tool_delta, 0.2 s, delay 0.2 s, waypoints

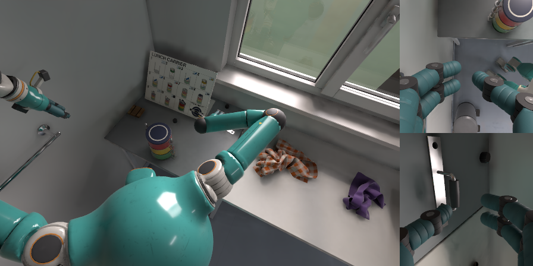R 137 889 647, 44 66 62, 35 -75 56, 31, tips 0 -24 145, 12 24 146, -12 23 146. L -425 524 397, 12 95 30, 89 3 -46, 12, tips 0 15 145, 12 -14 147, -12 -14 147. Base. Camera 997, 3 85 53, 100 -4 0

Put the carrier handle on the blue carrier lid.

R497501505498500503501t500499500i500501500m500501500 L500500499499499499499t500500500i500500500m500500499 B500500501
